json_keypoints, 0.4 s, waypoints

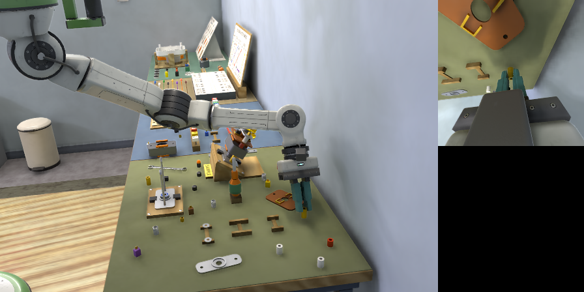R 935 -133 40, 3 -45 -89, 100 7 0, 12. Base. Camera 658 -991 608, 8 91 -40, 99 -11 -6
{"arm": {"points": [931.5, -79.2, 146.8, 918.9, -134.5, 39.8, 951.3, -132.3, 39.8]}, "base": [0.0, 0.0, 0.000]}

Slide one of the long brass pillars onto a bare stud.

{"arm": {"points": [893.8, -54.5, 202.2, 880.1, -107.8, 95.1, 900.1, -109.3, 95.2]}, "base": [0.2, -0.1, 0.000]}
